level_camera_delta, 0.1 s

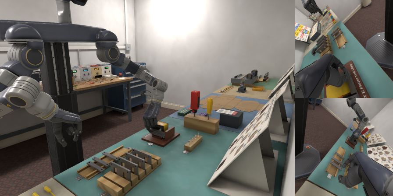R -280 316 628, 2 100 4, 61 -4 79, 15, tips 15 26 124, 15 68 125, 6 43 74, -10 40 66, -21 39 59. L 13 424 964, 12 99 6, 55 -11 83, 3, tips 16 -34 124, 16 -59 125, 7 -45 63, -10 -42 56, -22 -41 51. Base. Camera 479, 0 25 97, 100 2 0

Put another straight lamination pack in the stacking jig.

R500500500500500500499t500500500i500500500m500500500r500500500l500500500 L501500499500500500497t500501500i500499500m500500500r500501500l501501501 B500500500
